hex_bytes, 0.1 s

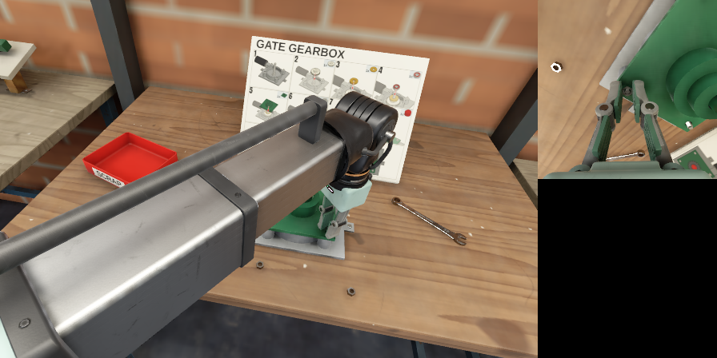R 144 447 363, 0 100 0, -47 0 88, 12. Base. Camera 512, 4 68 74, 100 -6 0

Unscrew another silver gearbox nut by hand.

800800800800800800B66800800800
